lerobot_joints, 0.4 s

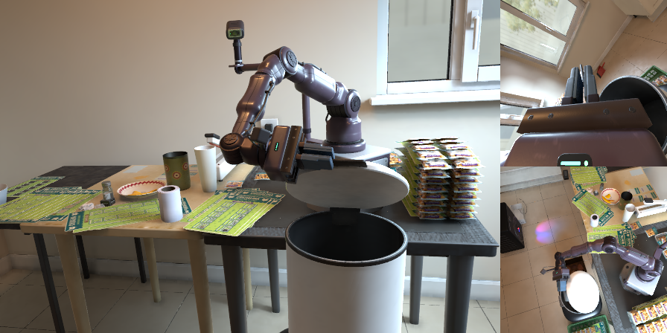R joints -10 60 21 69 64 88 104, 384 345 280, -57 82 -7, 57 33 -75, 7. Camera 848 859 460, -49 -83 -26, -85 53 -7
{"j1.pos": -10.3, "j2.pos": 59.9, "j3.pos": 21.0, "j4.pos": 68.6, "j5.pos": 63.9, "j6.pos": 88.3, "j7.pos": 104.2, "grip.pos": 7}

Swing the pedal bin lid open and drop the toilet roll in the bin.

{"j1.pos": -3.4, "j2.pos": 49.4, "j3.pos": 25.2, "j4.pos": 82.8, "j5.pos": 61.8, "j6.pos": 94.4, "j7.pos": 85.9, "grip.pos": 0}
